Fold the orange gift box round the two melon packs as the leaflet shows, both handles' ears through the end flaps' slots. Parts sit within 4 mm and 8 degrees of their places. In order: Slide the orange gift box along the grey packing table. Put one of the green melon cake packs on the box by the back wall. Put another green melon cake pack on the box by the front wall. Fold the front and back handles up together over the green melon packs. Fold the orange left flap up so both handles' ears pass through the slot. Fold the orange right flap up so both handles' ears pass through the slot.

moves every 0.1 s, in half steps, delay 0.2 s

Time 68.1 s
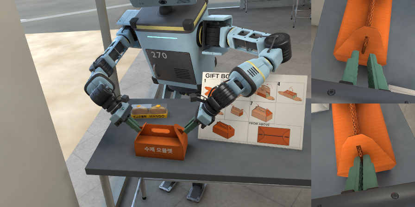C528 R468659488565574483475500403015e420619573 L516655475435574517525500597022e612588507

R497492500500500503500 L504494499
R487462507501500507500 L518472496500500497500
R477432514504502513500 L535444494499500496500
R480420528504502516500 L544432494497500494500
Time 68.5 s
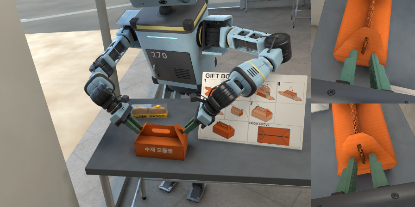C528 R467658488564575483475500403022e418617573 L517653475435575517525500597022e613587508

R487422541504500516500 L545432492499500493500
R491424548505498514500 L545434492499500493500e525480520
R494430545505498511500 L540438492500500494500
R498458530503500506500 L524462496
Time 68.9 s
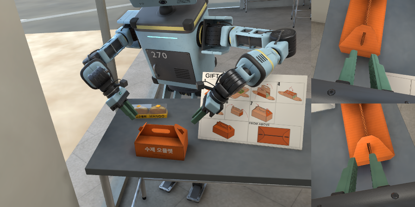C528 R463641495555582485474500403022e410608576 L527639474439578515524500597022e620583513

hold
R500500500 L500500500
hold
hold
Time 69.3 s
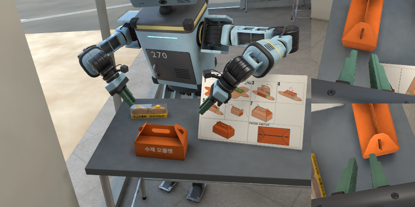C528 R463633500551585486474500403022e407605577 L531632473440579515524500597022e622582515

hold
hold
hold
hold
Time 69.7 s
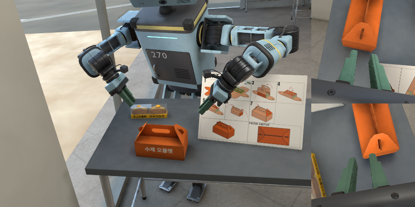C528 R463633500552584486474500403022e407605577 L531632473440579515524500597022e622582515

hold
hold
hold
hold
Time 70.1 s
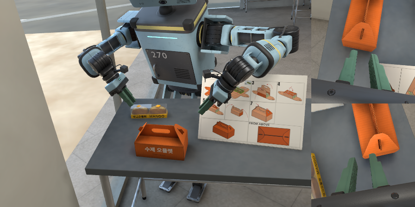C528 R463633500552584486474500403022e407605577 L531632473440579515524500597022e622582515

hold
hold
hold
hold
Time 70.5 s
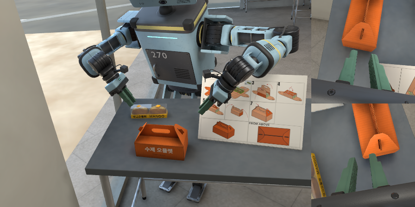C528 R463633500552584486474500403022e407605577 L531632473440579515524500597022e622582515

done
